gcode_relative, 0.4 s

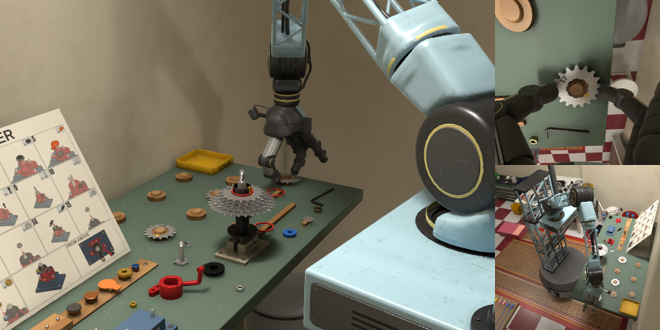R 667 -401 20, 0 1 -100, 4 -100 -1, 57, tips 0 -39 159, 30 122 160, 0 41 168, -30 125 157. Camera -206 791 618, 60 -72 -36, -77 -64 0

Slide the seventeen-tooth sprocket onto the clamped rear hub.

G91 G1 X0.0 Y0.1 Z0.4 A0.0 B0.0 C0.0 S38.8
M100 (thumb) 0.0 0.5 1.8
M100 (index) 0.0 -7.5 6.4
M100 (middle) 0.0 -6.1 -2.8
M100 (ring) 0.0 -8.5 7.1
